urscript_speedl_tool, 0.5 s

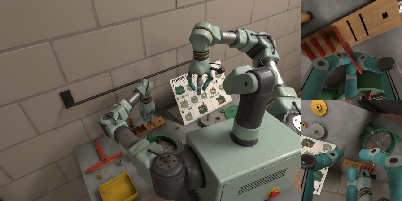R 166 487 721, 0 100 0, -95 0 -32, 31, tips 0 -24 147, 20 12 147, -20 12 147. L -91 773 865, -4 100 6, 82 0 57, 0, tips 0 10 146, 6 -4 145, -5 -4 146. Base. Camera 876, -6 59 81, 100 10 0

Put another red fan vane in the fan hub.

speedl(in_tool([0.000, 0.000, 0.000, 0.00, 0.00, 0.00]), a=5) # right
rq_move(197) # right
set_thumb([0.000, 0.000, 0.000]) # right
set_index([0.000, 0.000, 0.000]) # right
set_middle([0.000, 0.000, 0.000]) # right
speedl(in_tool([-0.140, -0.070, -0.138, -0.02, 0.00, -0.37]), a=5) # left
rq_move(255) # left
set_thumb([0.000, 0.000, 0.000]) # left
set_index([0.002, 0.001, 0.000]) # left
set_middle([-0.002, 0.001, 0.000]) # left
set_base([0.000, 0.000, 0.000])
